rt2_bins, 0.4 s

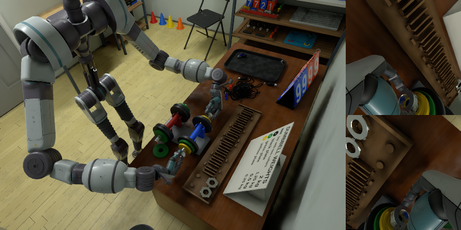R 613 -96 90, -4 100 -1, 5 -1 -100, 25, tips 23 27 153, 25 90 155, 9 56 79. L 607 221 86, -4 -100 -4, -32 -2 95, 27, tips 27 -24 153, 28 -86 155, 9 -56 79. Base. Camera 990 -550 1090, -42 50 -75, 82 56 -9

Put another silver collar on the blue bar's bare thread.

0 129 128 128 127 176 127 233 128 128 128 128 128 128 128 128 128 129 128 127 126 86 129 230 128 128 128 128 128 128 128 128 128 128 128 128
